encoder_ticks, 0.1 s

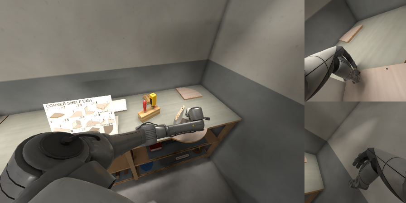R joints 39 39 -9 124 16 -83 31, 700 -313 471, 60 -5 -80, 80 5 60, 48, tips 13 18 134, 25 83 135, 7 82 135, -12 83 131. L joints 46 7 -45 60 -2 -73 74, 774 70 40, 6 3 -100, -93 -37 -7, 0, tips 18 -41 122, 19 -60 124, 7 -49 68, -11 -47 60. Torso joints 825. Base. Head 31 40. Camera 130 42 713, 66 39 -64, 51 -86 0
2496,2497,1951,3455,2235,1101,2400,48,13,18,134,25,83,135,7,82,135,-12,83,131,2566,2131,1535,2730,2028,1219,2887,0,18,-41,122,19,-60,124,7,-49,68,-11,-47,60,825,0,0,2048,2399,2502

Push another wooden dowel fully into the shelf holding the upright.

2496,2497,1951,3455,2235,1101,2400,48,13,19,133,25,83,135,7,83,135,-11,83,131,2566,2130,1535,2728,2027,1220,2888,1,16,-47,120,20,-54,121,7,-49,68,-12,-47,60,825,0,0,2048,2398,2502
